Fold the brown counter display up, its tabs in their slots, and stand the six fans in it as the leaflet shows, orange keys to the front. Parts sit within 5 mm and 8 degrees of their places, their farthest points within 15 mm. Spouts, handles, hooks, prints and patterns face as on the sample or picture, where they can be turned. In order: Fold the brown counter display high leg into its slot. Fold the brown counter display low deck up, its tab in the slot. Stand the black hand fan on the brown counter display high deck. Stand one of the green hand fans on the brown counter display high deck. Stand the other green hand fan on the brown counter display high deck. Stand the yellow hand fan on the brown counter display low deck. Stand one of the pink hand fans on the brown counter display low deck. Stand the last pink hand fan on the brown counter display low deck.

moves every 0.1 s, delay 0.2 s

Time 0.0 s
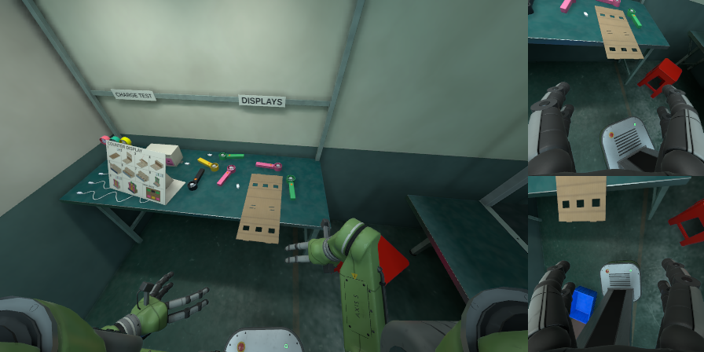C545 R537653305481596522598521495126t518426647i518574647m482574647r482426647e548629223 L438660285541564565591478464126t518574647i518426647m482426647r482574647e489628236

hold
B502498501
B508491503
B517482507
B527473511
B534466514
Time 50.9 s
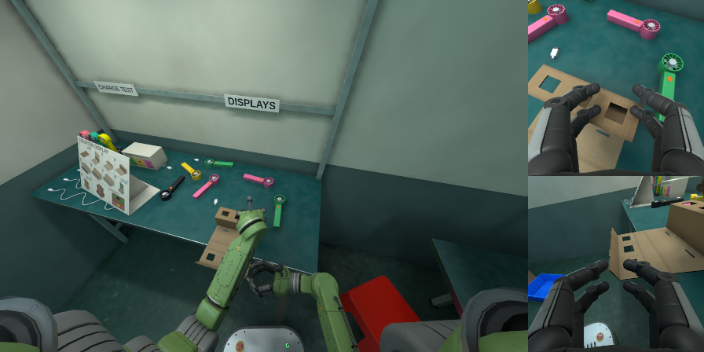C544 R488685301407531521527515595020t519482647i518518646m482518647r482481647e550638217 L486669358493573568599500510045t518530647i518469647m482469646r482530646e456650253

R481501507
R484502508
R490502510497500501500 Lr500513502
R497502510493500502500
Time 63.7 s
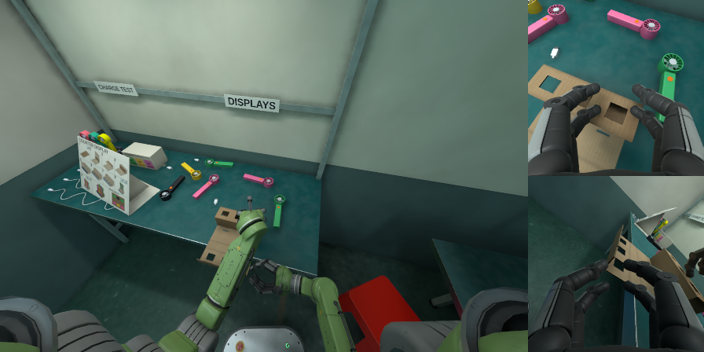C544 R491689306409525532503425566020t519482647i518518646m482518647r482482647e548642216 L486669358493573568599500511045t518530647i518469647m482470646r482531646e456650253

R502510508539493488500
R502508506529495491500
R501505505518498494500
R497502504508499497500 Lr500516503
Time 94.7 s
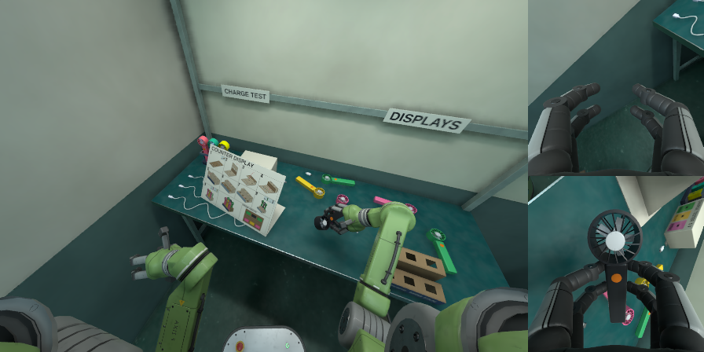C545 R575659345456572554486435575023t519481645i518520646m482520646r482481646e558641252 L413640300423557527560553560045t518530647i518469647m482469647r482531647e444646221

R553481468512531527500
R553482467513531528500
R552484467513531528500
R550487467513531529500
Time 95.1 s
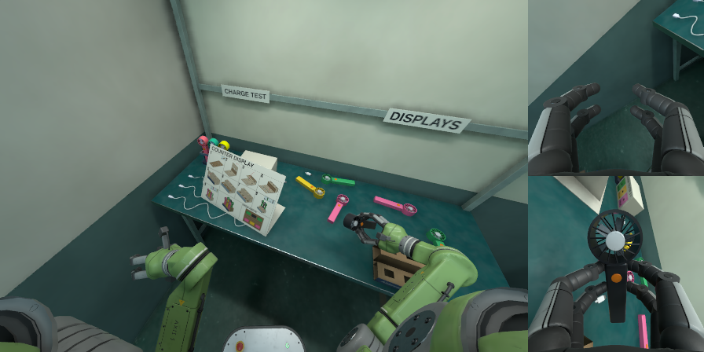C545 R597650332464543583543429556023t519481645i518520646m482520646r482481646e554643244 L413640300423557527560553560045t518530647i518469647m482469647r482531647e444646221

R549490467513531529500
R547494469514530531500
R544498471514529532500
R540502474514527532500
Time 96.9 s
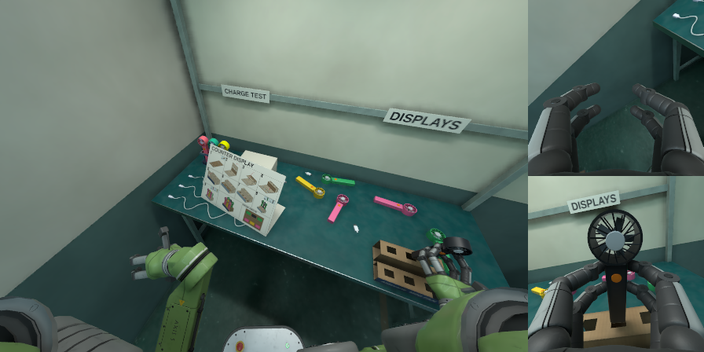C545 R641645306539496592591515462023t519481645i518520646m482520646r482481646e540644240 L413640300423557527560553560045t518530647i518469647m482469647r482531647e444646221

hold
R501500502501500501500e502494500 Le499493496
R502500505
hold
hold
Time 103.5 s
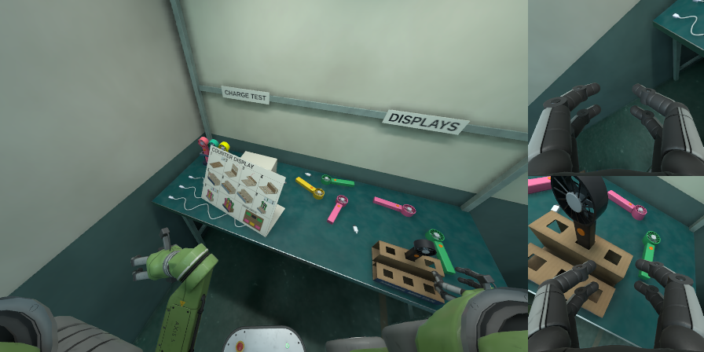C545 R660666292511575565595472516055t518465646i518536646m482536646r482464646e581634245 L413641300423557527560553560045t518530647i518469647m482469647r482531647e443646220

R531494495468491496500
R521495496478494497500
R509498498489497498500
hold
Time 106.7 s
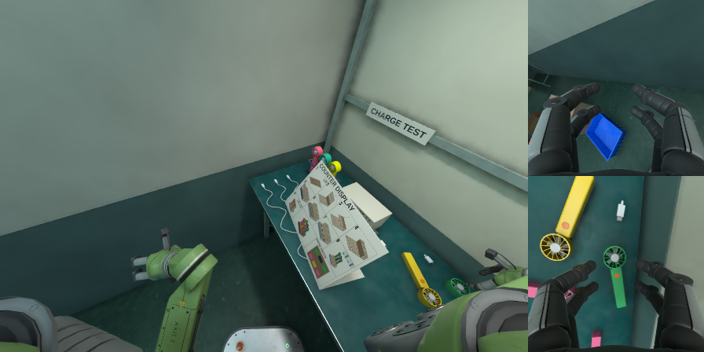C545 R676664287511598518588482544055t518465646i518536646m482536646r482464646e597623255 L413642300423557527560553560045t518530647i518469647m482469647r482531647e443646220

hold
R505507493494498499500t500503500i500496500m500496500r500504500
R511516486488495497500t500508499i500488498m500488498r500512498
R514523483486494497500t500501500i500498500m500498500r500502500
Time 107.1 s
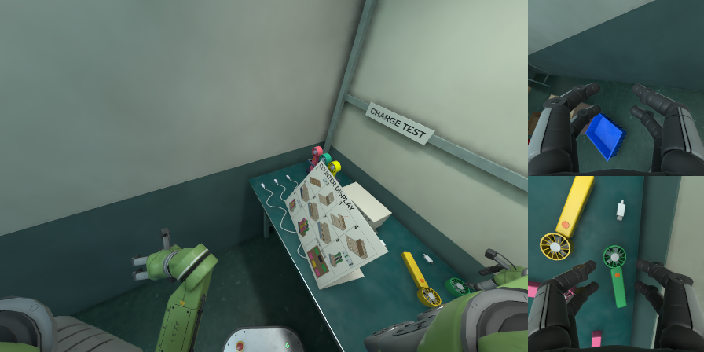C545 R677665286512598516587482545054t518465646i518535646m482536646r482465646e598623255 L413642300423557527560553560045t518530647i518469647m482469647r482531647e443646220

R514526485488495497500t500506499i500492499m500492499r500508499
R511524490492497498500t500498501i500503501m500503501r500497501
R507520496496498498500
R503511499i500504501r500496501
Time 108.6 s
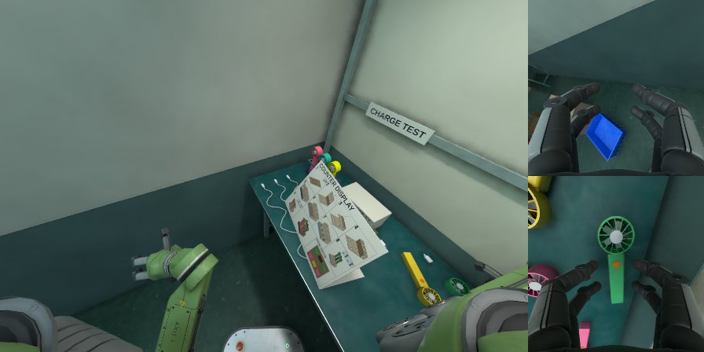C545 R684679280515599500583488554048t518468647i518532647m482532646r482469647e601624257 L413642300423557527560553560045t518530647i518469647m482469647r482531647e443646220

R500503500t500502500i500497500m500498500r500503500
R501508500t500509498i500487497m500488498r500513497
R501514500t500503499i500496499m500497499r500504499
R502517499t501500500i500501500m500501500r500498500
R502518499t500497501m500505501
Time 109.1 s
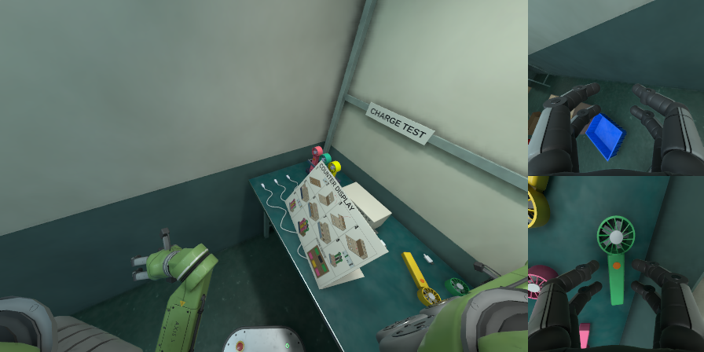C545 R684681280515599499583488554036t518473646i518525645m482526646r482475645e602625257 L413642300423557527560553560045t518530647i518469647m482469647r482531647e443646220

R502516499i500504501r500496501
R501511500
R499505499
hold
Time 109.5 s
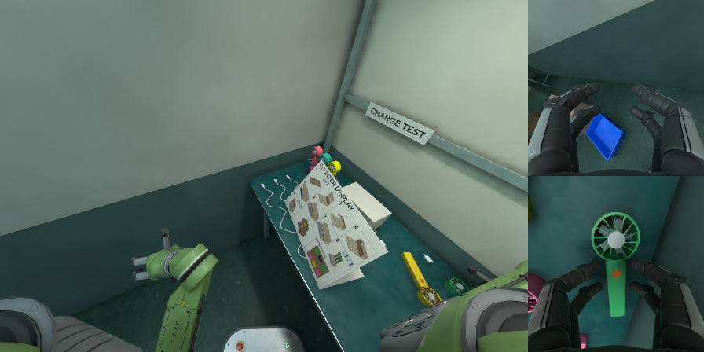C545 R685689280515599499583488554042t518471647i518529646m482529646r482471646e602625258 L413642300423557527560553560045t518530647i518469647m482469647r482531647e443646220

hold
hold
Rt500505500i500495500m500496500r500505500
hold
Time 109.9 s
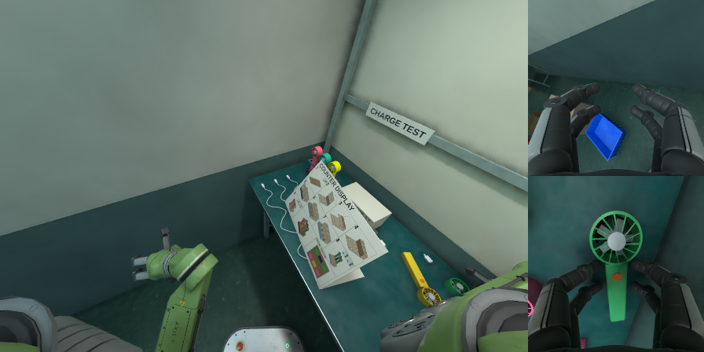C545 R685689280515599499583488554043t518471647i518529646m482529646r482470646e602625257 L413642300423557527560553560045t518530647i518469647m482469647r482531647e443646220

Rt500505500m500496500
Rt500505500i500495500m500496500r500505500
Rt500505500i500495500m500496500r500504500
Rt500505500m500496500r500504500
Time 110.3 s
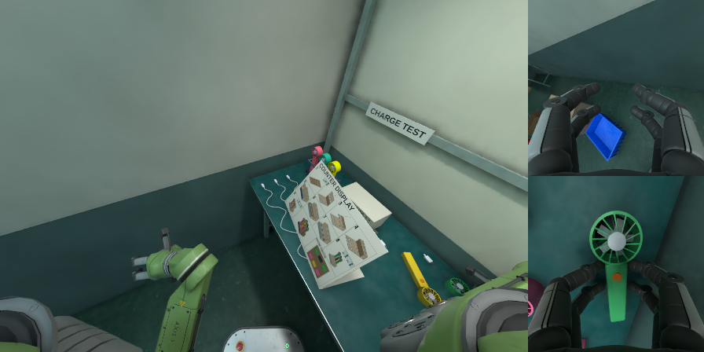C545 R685690280515599499583488554031t518477647i518524646m482525646r482476646e602626257 L413642300423557527560553560045t518530647i518469647m482469647r482531647e443646220

Rt500499500i500501500m500496500r500505500
Rt500499500m500501500
Rt500507498i500491498m500493498r500507498
Rt500521492i500472489m500474490r500526489
Rt500531484i500457476m500458477r500540476
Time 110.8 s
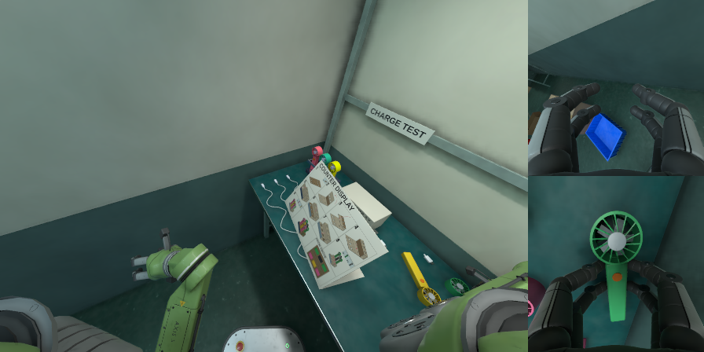C545 R685689280515599499583488554028t518479647i518523647m482523646r482480647e602625257 L413642300423557527560553560045t518530647i518469647m482469647r482531647e443646220

Rt500534481i500454471m500454472r500544471
R498496499
R496491498m500456473r500543472
R491484497499499500500t500532482
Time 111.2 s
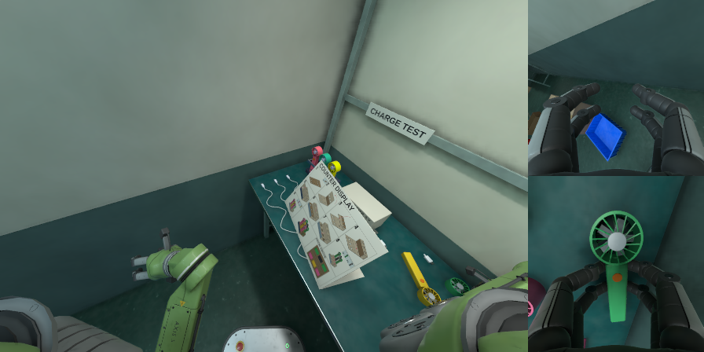C545 R685689280515599499583488554023t518481646i518521646m482521646r482482646e602626257 L413642300423557527560553560045t518530647i518469647m482469647r482531647e443646220

R486477496497497499500
R479471496494493497500
R472465496489487496500
R465459499485481494500
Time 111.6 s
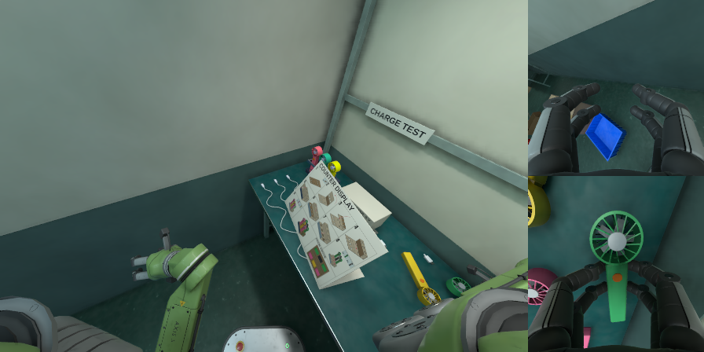C545 R680681278517598496580488559023t518481646i518521646m482521646r482482646e596628257 L413641300423557527560553560045t518530647i518469647m482469647r482531647e443646220

R461454502481476493500
R458452505478473492500
R456451508477472492500e463510505
R455452509477473492500e465509504
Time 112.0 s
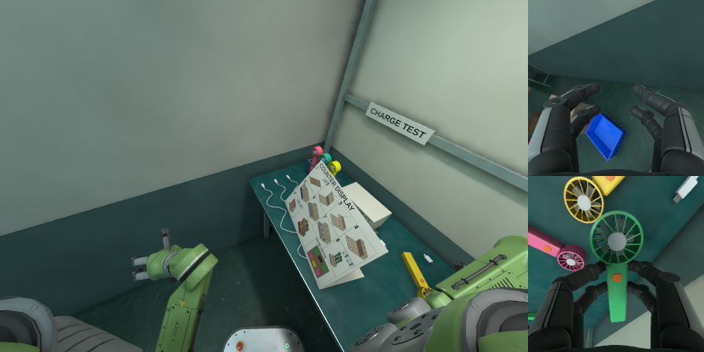C545 R665663279531593480556499583023t518481646i518521646m482521646r482482646e582632258 L413642300423557527560553560045t518530647i518469647m482469647r482531647e443646220

R454452511478473492500e466507502
R454452512478474492500e469505501
R452454513477475493500e472504501 Le500497498
R451456515477476493500
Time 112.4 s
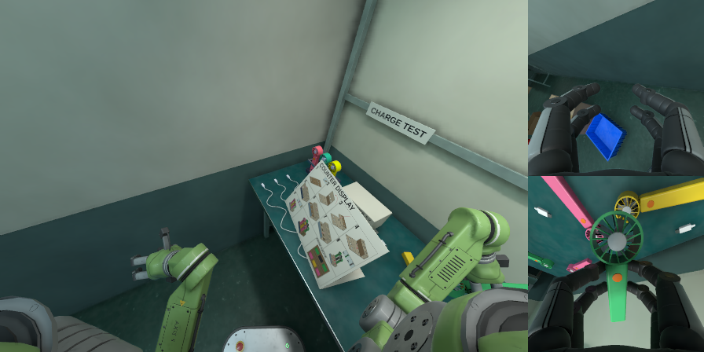C545 R647642283552579469522522595023t518481646i518521646m482521646r482482646e567634259 L413641300423557527560553560045t518530647i518469647m482469647r482531647e443646220

R450458516477476492500
R449461516476477492500e475500496
R448463516475478491500e477498494 Le500500500
R447467517475479491500e479500494
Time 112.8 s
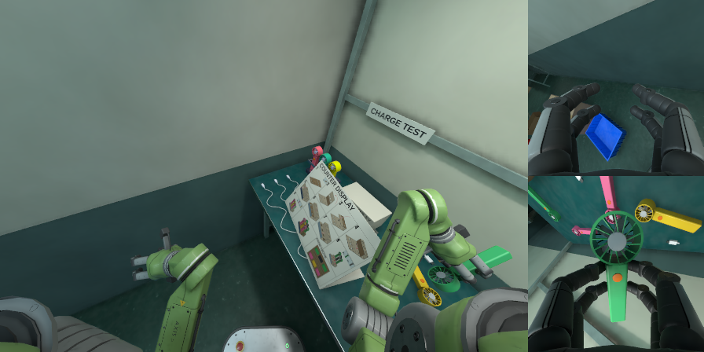C545 R628625290572561467495551586023t518481646i518521646m482521646r482482646e557637258 L413642300423557527560553560045t518530647i518469647m482469647r482531647e443646220

R445473518475479490500
R443477518475479488500
R442483517475479486500
R441488516474479485500
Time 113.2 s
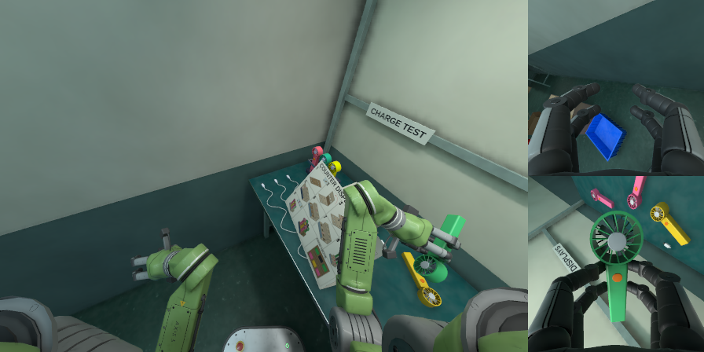C545 R606612298588539474482579559023t518482646i518521646m482521646r482482646e549637254 L413642300423557527560553560045t518530647i518469647m482469647r482531647e444646220

R439493516474479483500
R440498516474479482500
R442502515475479481500
R448504512478481483500
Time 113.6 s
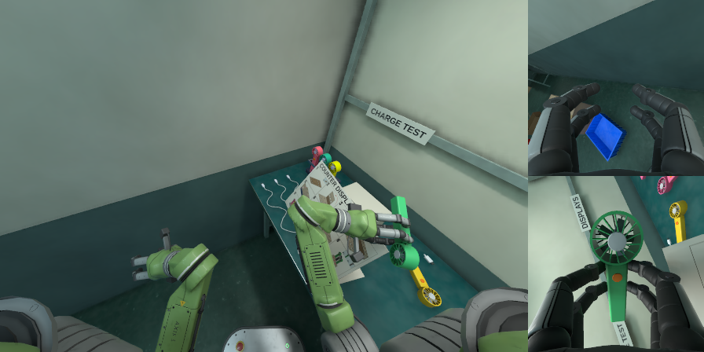C545 R581608305599511494491597521023t518482646i518521646m482521646r482482646e546638247 L413642300423557527560553560045t518530647i518469647m482469647r482531647e444646220

R456504510482483485500
R469503507487488489500
R485502503
hold
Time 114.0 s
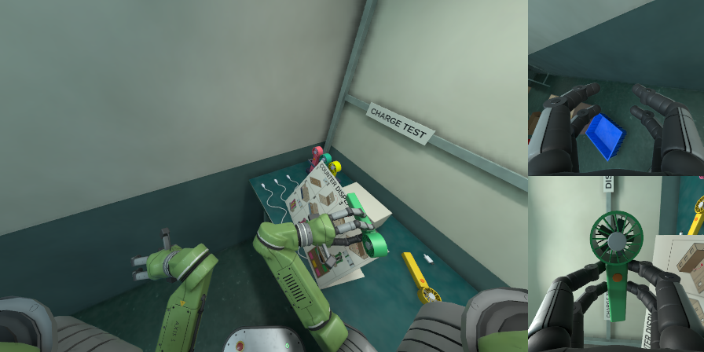C545 R563609310598492517509599495023t518482646i518521646m482521646r482482646e547637242 L413642300423557527560553560045t518530647i518469647m482469647r482531647e444646220

hold
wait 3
R501500500
hold
hold
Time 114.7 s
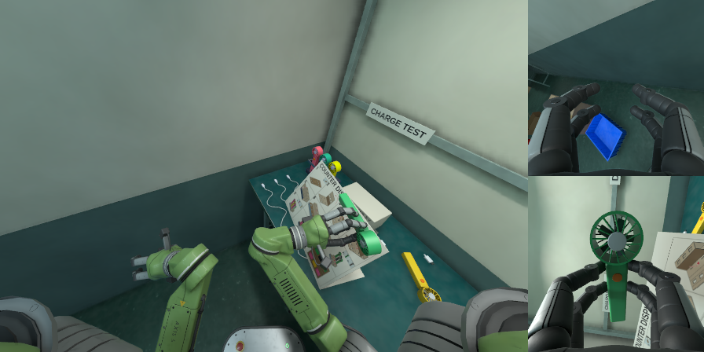C545 R562609311598491518511599494023t518482646i518521646m482521646r482482646e547637242 L413642300423557527560553560045t518530647i518469647m482469647r482531647e444646220

hold
B499499498
B495496491
B490491481
B485486469
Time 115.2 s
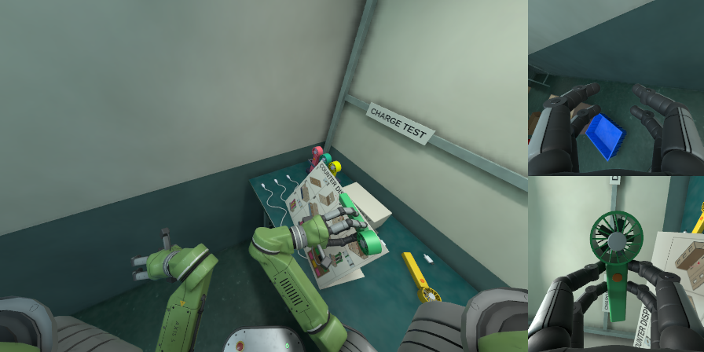C545 R562610311598491518511599494023t518482646i518521646m482521646r482482646e548637241 L414642300423558527560553560045t518530647i518469647m482469647r482531647e444646220

B480482459
B474478450
B470474443
B466471435
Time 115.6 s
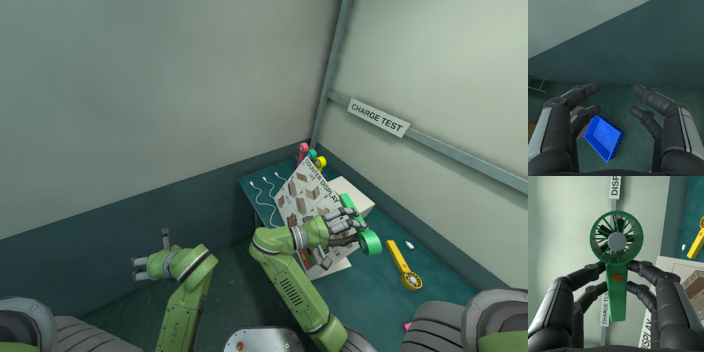C545 R563610310598491518511599494023t518482646i518521646m482521646r482482646e550637239 L414642299423558527560553560045t518530647i518469647m482469647r482531647e446646219

B463469429
B460468423
B458466419
B456465417
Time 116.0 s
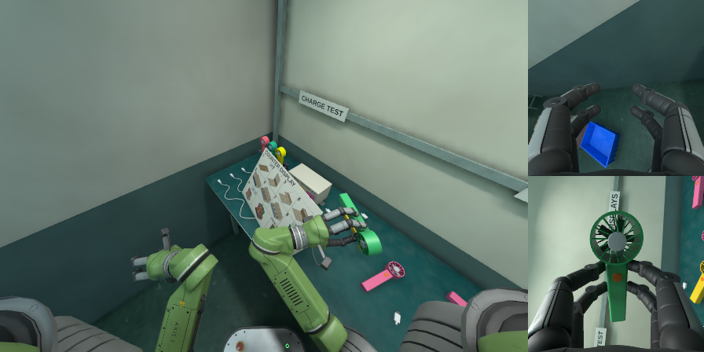C545 R562610311598491518511599494023t518482646i518521646m482521646r482482646e550637238 L413642299423557527560553560045t518530647i518469647m482469647r482531647e446646219

B456464416
B456465416
Rr500543474 B457465418
B459467422
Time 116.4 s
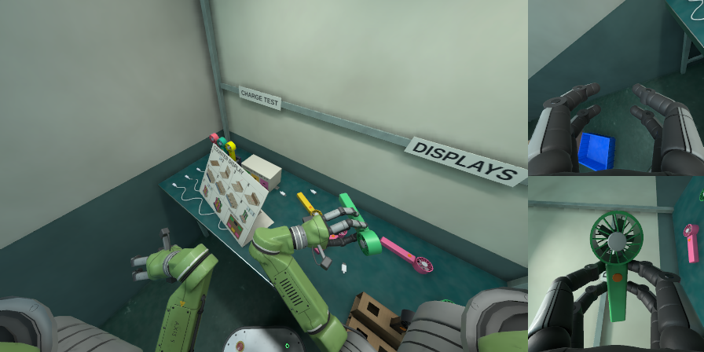C545 R562610311598491518511599494023t518482646i518521646m482521646r482482646e550637238 L413642300423557527560553560045t518530647i518469647m482469647r482531647e445646219

B461468426
B465471431
B468473438
B473477446
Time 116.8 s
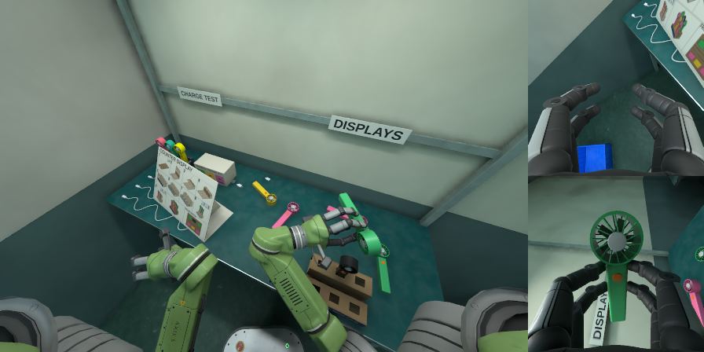C545 R562610311598491518511599494023t518482646i518521646m482521646r482482646e549637239 L413641300423557527560553560045t518530647i518469647m482469647r482531647e445646220

B477480455
B482484464
B487488475
B493494486
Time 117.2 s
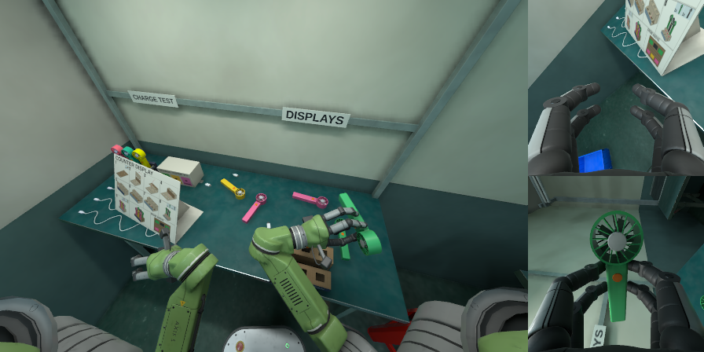C545 R562610311598491518510599494023t518482646i518521646m482521646r482482646e548637241 L413641300423557527560553560045t518530647i518469647m482469647r482531647e444646220

hold
hold
hold
hold
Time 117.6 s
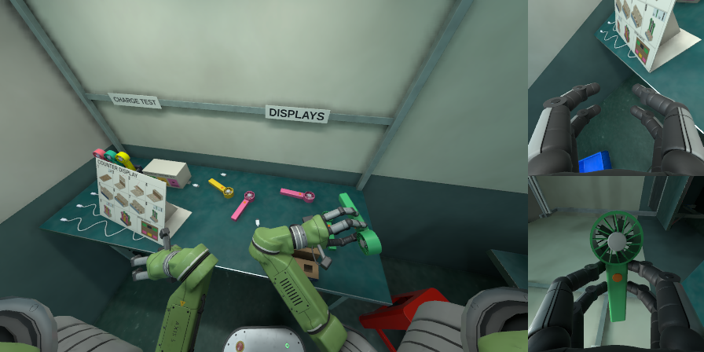C545 R562610311598491518510599494023t518482646i518521646m482521646r482482646e547637243 L413641300423557527560553560045t518530647i518469647m482469647r482531647e443646221

hold
hold
R488506502494495495500
R472513507486489489500
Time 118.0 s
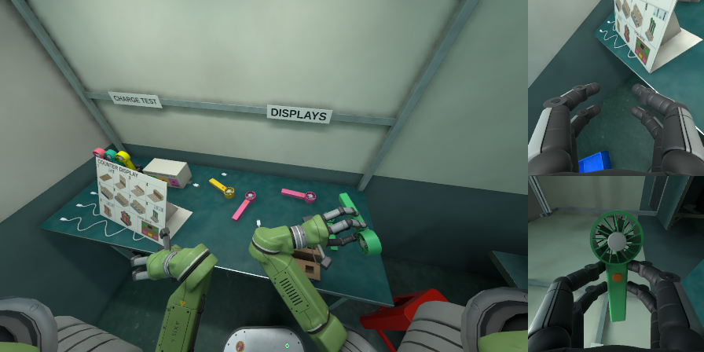C545 R562610311598491518511599494023t518482646i518521646m482521646r482482646e548637242 L413642300423557527560553560045t518530647i518469647m482469647r482531647e444646220

R459519511480483483500
R453522513477480480500
R449526513475479478500
R448527513473479477500
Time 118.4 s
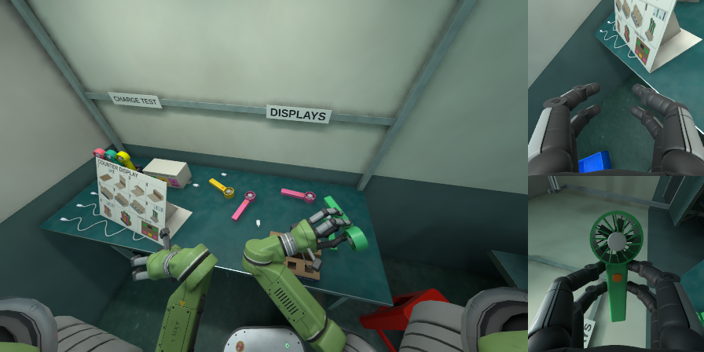C545 R550615315590480538530593477023t518482646i518521646m482521646r482482646e550636240 L413642300423557527560553560045t518530647i518469647m482469647r482531647e444646220

R449530512471479475500
R452531511470480474500
R458532509470482472500
R464532508471484471500
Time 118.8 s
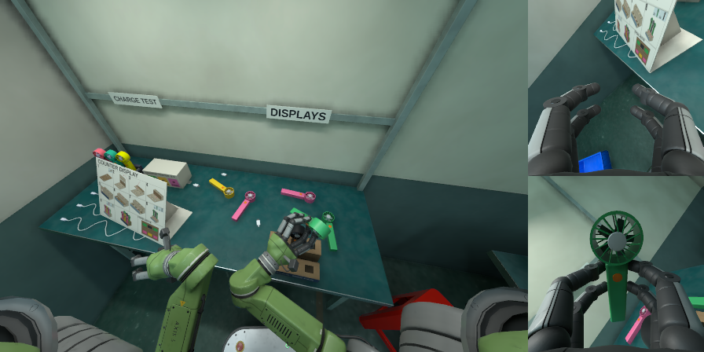C545 R528627322567475570566563459023t518482646i518521646m482521646r482482646e552634239 L413642300423557527560553560045t518530647i518469647m482469647r482531647e444646220

R471531507473486471500
R478529507475488472500
R486524507480490476500
R491517506485493482500
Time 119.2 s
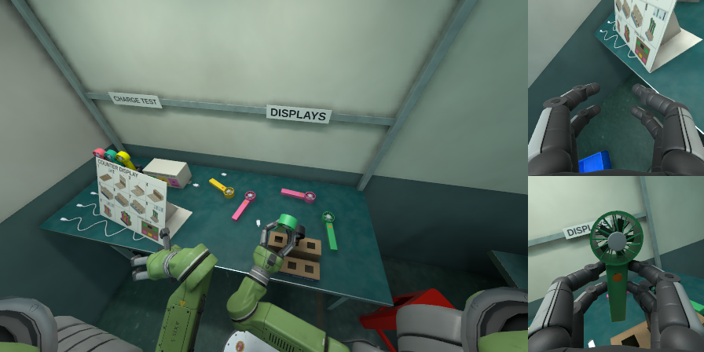C545 R513640326542486590590514460023t518482646i518521646m482521646r482482646e555631238 L413642300423557527560553560045t518530647i518469647m482469647r482531647e444646220

R496509503491496490500
hold
hold
hold
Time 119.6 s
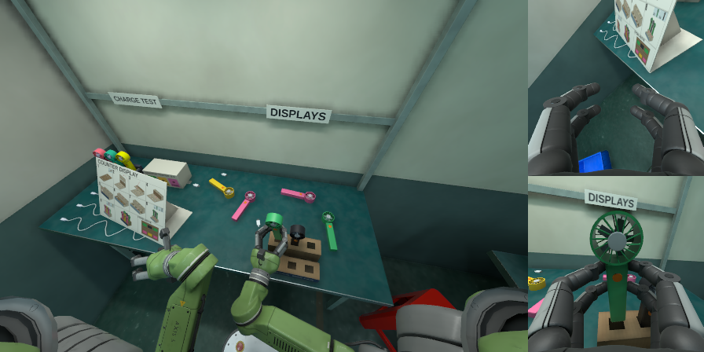C545 R510647328532495594593486467023t518482646i518521646m482521646r482482646e556629237 L413642300423557527560553560045t518530647i518469647m482469647r482531647e444646220

R500501500
R500503501500499499500i500454471r500542474
R500505502
R500506501500500499500
R501505501
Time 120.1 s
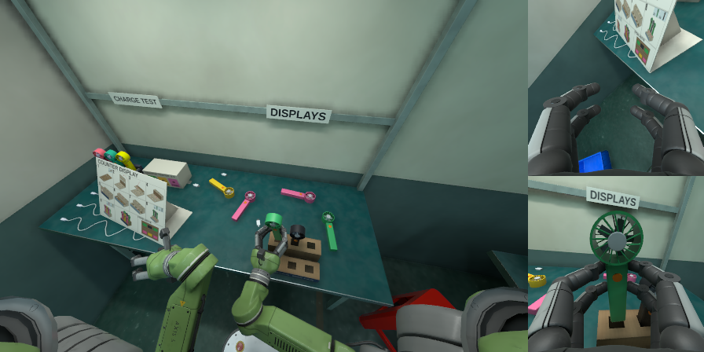C545 R510647328532495595594486468023t518481646i518521646m482521646r482482646e557630237 L413642300423557527560553560045t518530647i518469647m482469647r482531647e444646220

R501505500
R501504500
R500502499
R499501498
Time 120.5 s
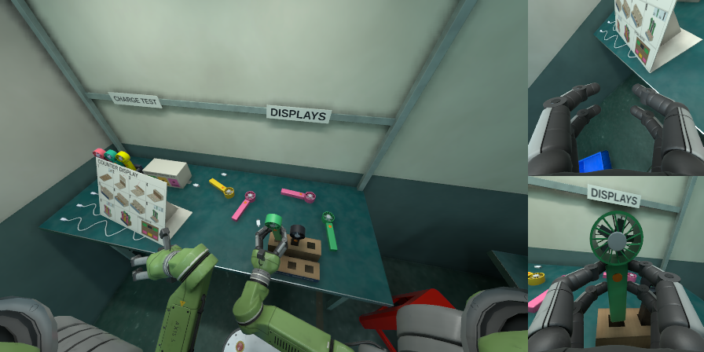C545 R510650329532495595593485468023t518481646i518521646m482521646r482482646e556630237 L413642300423557527560553560045t518530647i518469647m482469647r482531647e444646220

R498501497
R498502498
R499502499
R501503500
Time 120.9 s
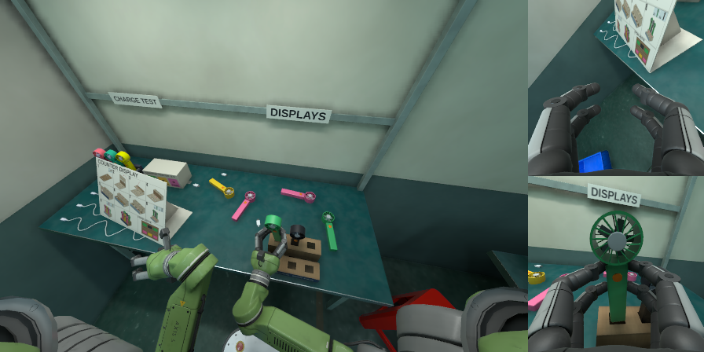C545 R509651328532495595594485468023t518481646i518521646m482521646r482482646e556631238 L413642300423557527560553560045t518530647i518469647m482469647r482531647e444646220

R501504500
R501504500
R501503500
R501502500
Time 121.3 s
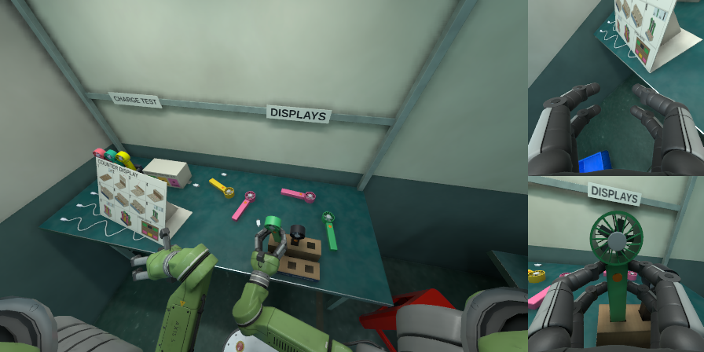C545 R509652328532495595593485468023t518481646i518521646m482521646r482482646e555631238 L413642300423557527560553560045t518530647i518469647m482469647r482531647e444646220

hold
hold
R502504500
R503509501
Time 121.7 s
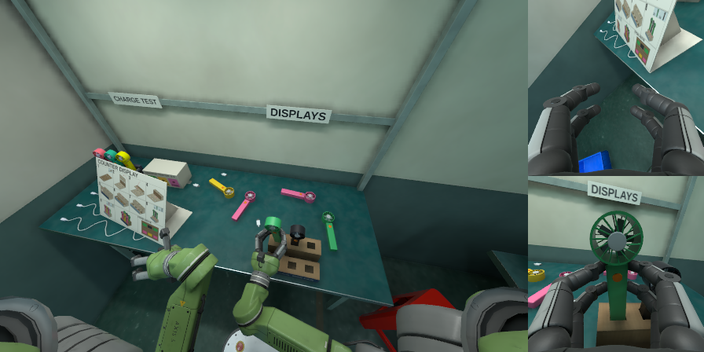C545 R509653328532495595594485468023t518481646i518521646m482521646r482482646e555631238 L413642300423557527560553560045t518530647i518469647m482469647r482531647e444646220

R504515501
R504520502
R504521502
R505520502499500501500
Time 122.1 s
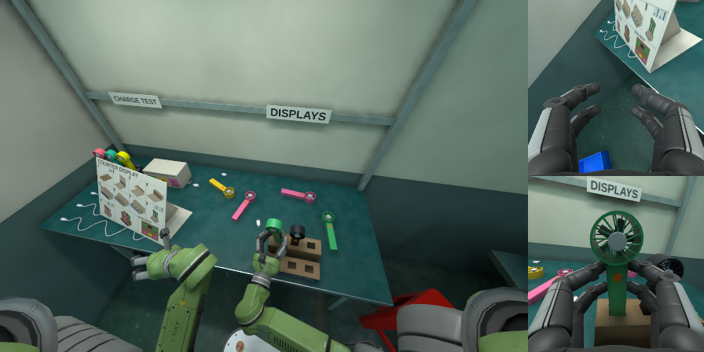C545 R511659329532495595594485468023t518481646i518521646m482521646r482482646e554633238 L413642300423557527560553560045t518530647i518469647m482469647r482531647e444646220

R505516502497500505500
R506512502496501509500
R505507502495501512500
R504504502494500512500
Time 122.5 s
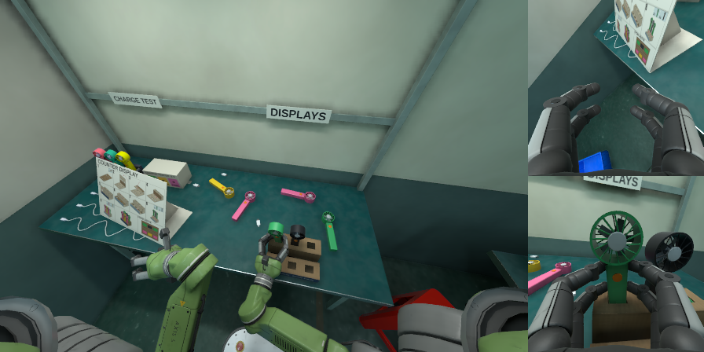C545 R513666330532500595594490468023t518481646i518521646m482521646r482482646e554634238 L413642300423557527560553560045t518530647i518469647m482469647r482531647e444646220

R503502501496500508500
hold
hold
hold
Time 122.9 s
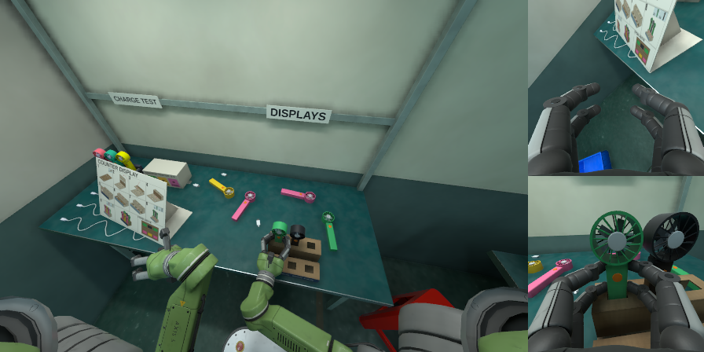C545 R514668331532508594595500467023t518481646i518521646m482521646r482482646e556633237 L413642300423557527560553560045t518530647i518469647m482469647r482531647e444646220

Rt500517493i500474488m500475489r500524490
Rt500501500i500499500m500499500r500501500
Rt500499500i500501500m500501500r500499500
Rt500499500i500501500m500501500r500499500
Rt500499500i500501500m500501500r500499500
Rt500498500i500502500m500501500r500498500
Rt500495500i500504500m500504500r500494500
Rt500495500m500504500
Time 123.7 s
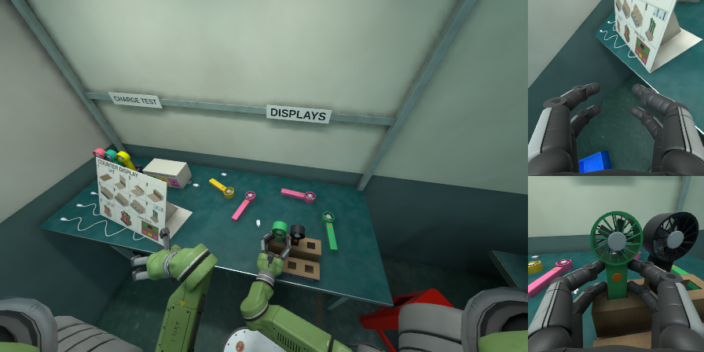C545 R514668331532508594595500467029t518478646i518524647m482524646r482479646e556633237 L413642300423557527560553560045t518530647i518469647m482469647r482531647e444646220

Ri500502500
Rm500501500
R499500496
R497500490m500499500
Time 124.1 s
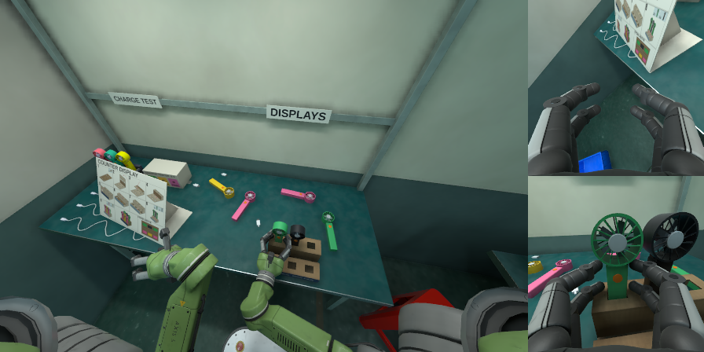C545 R514668331532508594595500467038t518473646i518527647m482528646r482473646e556633237 L413642300423557527560553560045t518530647i518469647m482469647r482531647e444646220

R495499483t500496500i500504500m500503500r500496500
R493497477501500501500
R494496474502502504500t500495500i500506500m500505500r500495500
R497495475505504510500t500494500i500507500m500507500r500493500
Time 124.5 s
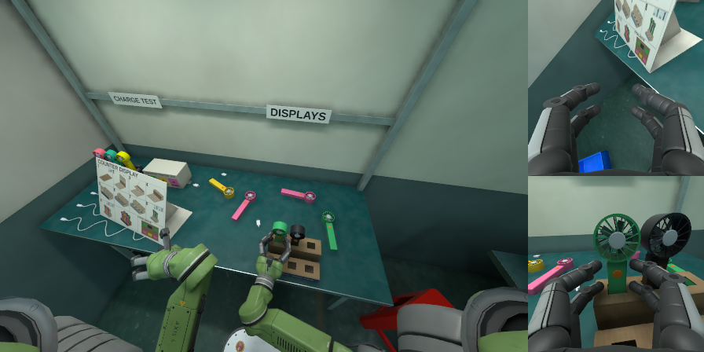C545 R512667326532508594595500468041t518471646i518528647m482528646r482471646e557633237 L413642300423557527560553560045t518530647i518469647m482469647r482531647e444646220

R502494479509507517500
R508493484512510523500r500496500
R514492489515512527500
R520492492518514530500
